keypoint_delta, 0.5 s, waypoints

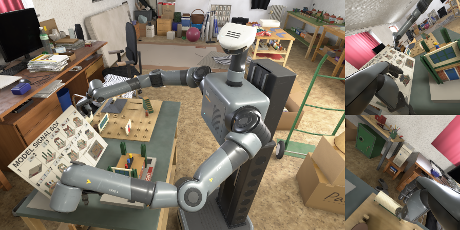R -536 733 1055, 0 100 0, -99 0 13, 20, tips 17 28 123, 25 65 125, 6 65 125, -13 40 66. L -331 675 491, -10 96 25, 34 27 -90, 96, tips 17 13 122, 29 -106 123, 6 -107 125, -18 -107 121. Base. Camera 829, 1 57 82, 100 -1 0

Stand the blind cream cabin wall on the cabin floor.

R498518500504500499496500501t500500501i500500500m500500500r500500500 L499500501501499499500499499 B500500500
